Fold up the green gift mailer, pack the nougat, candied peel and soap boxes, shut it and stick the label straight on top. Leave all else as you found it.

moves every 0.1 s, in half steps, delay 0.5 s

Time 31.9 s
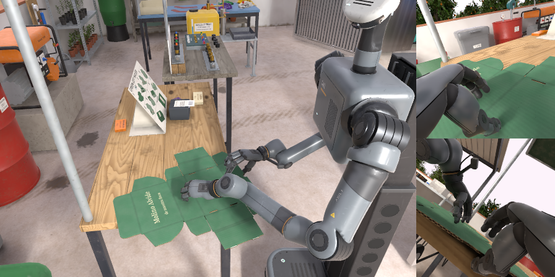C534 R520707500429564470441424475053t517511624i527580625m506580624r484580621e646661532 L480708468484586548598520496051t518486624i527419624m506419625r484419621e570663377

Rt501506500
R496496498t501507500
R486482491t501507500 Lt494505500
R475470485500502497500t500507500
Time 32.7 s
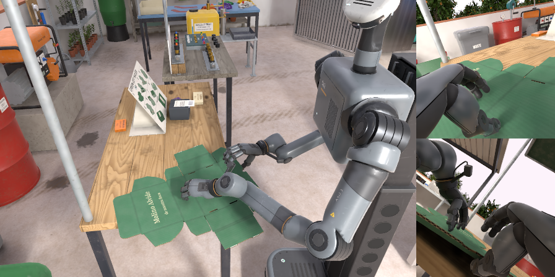C534 R518700499429564471441423475053t516511623i527580625m506580624r484580621e647661533 L480707469485586548598520495050t517486624i527419624m506419625r484419621e569663376

R464488484t504514500 Lt494513500
R481494491t505515500 Lt495516501
R490498493500500500500t506517500 Lt495519501
Rt506518500 Lt495521500
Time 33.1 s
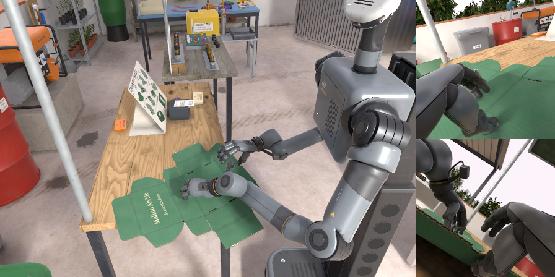C534 R511694495433569472436427474056t515508623i527580625m506580624r484580621e641664535 L480706469484586548598521495046t517482623i527419624m506419625r484419621e569663376

Rt507519499 Lt495523500
R493502495t507519499 Lt495524500
R508514506497494506500t508520499 Lt495525500
R525528518494488508500t508520499 Lt495527499
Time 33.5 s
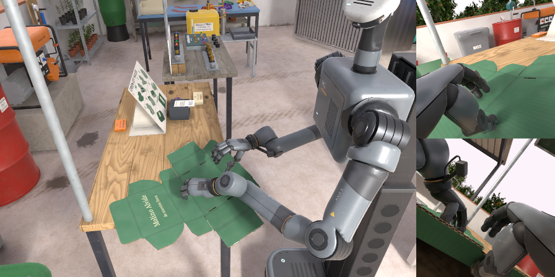C534 R507692494435571474434430473056t514507623i527580625m506580624r484580621e637665537 L480706469484586548598521495043t516478623i527419624m506419625r484419621e569663376

R532538525493488510500 Lt495528499
R531540528494492508500t504514498 L504526502499502499500t494526498
R529542528497494506500t501510498 L501504507497510500500
R526542525498498504500t499507498 L498484513499516501500
R515528516t497502499 L507484526500512503500t494511498
